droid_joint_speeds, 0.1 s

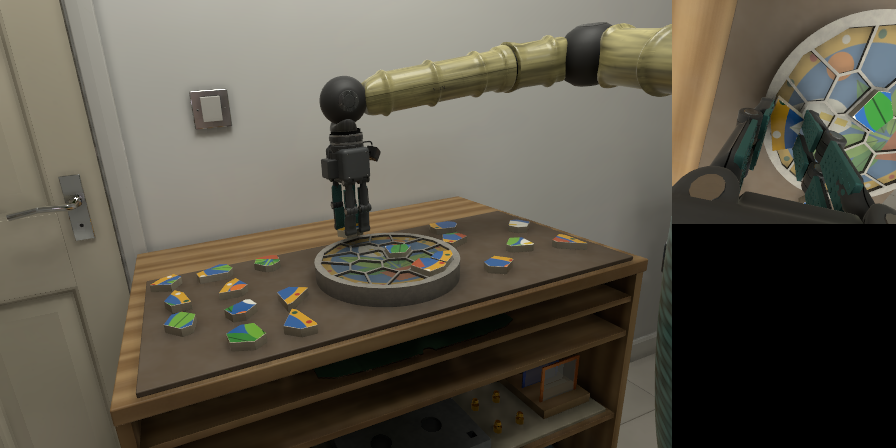R joints 99 32 80 100 97 84 -14, 742 -41 85, -1 0 -100, -99 15 1, 33. Torso joints 633. Base. Camera 74 440 343, 79 -53 -30, -57 -82 -7

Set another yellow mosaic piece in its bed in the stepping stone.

[0.01, 0.03, -0.04, 0.00, 0.02, 0.00, 0.39, 0.79, 0.000, 0.000, 0.000, 0.00]
